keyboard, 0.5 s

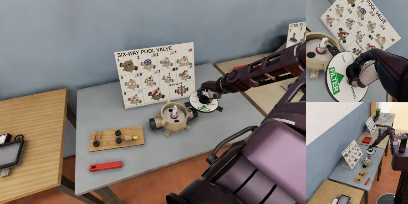R 230 494 460, 0 100 0, -47 0 88, 35, tips 13 14 104, 21 62 105, 5 61 105, -9 35 47, -18 36 43. Base. Camera 1468, 0 75 67, 100 0 0

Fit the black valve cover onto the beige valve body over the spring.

> a86 r7 s13 q18 x14
